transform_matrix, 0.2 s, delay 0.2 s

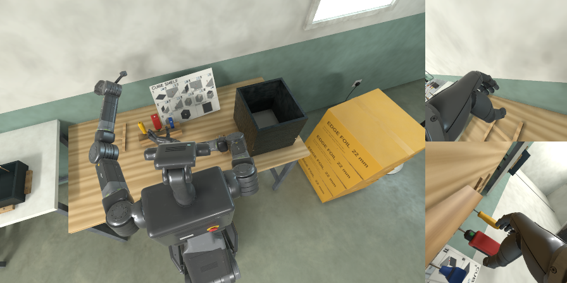R 569 70 920, 100 5 0, -5 100 0, 82, tips 15 -1 124, 21 95 125, 4 95 125, -12 96 122, -27 93 108. L 759 260 1124, 36 1 -93, -70 -66 -28, 47, tips 15 -16 124, 21 -78 126, 4 -78 125, -13 -79 121, -27 -80 109. Base. Camera -242 -25 2033, 49 -15 -86, -31 -95 -2
right matrix: 0.000 -0.052 0.999 0.569 0.002 0.999 0.052 0.070 -1.000 0.002 0.000 0.920; gripper: 0.082; thumb: 0.015 -0.001 0.124; index: 0.021 0.095 0.125; middle: 0.004 0.095 0.125; ring: -0.012 0.096 0.122; little: -0.027 0.093 0.108
left matrix: 0.616 -0.702 0.357 0.759 -0.754 -0.657 0.010 0.260 0.227 -0.276 -0.934 1.124; gripper: 0.047; thumb: 0.015 -0.016 0.124; index: 0.021 -0.078 0.126; middle: 0.004 -0.078 0.125; ring: -0.013 -0.079 0.121; little: -0.027 -0.080 0.109
base: 0.000 0.000 0.000

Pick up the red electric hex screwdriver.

right matrix: -0.001 -0.080 0.997 0.618 0.001 0.997 0.080 0.070 -1.000 0.001 0.000 0.919; gripper: 0.081; index: 0.021 0.096 0.125; ring: -0.012 0.095 0.122; little: -0.028 0.097 0.106
left matrix: 0.616 -0.702 0.357 0.759 -0.754 -0.657 0.011 0.260 0.226 -0.276 -0.934 1.124; thumb: 0.015 -0.016 0.125; little: -0.027 -0.081 0.109
